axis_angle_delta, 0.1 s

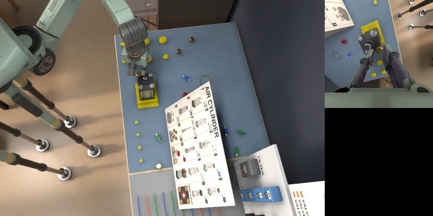R 487 -302 1027, 0 0 -100, -58 82 0, 25. Base. Camera 224 -694 1938, 24 23 -95, 74 -68 2

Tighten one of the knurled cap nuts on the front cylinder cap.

position: 0.0 0.0 -0.1; rotation: 0.00 0.00 1.00 31.0
base: 0.0 0.0 0.0
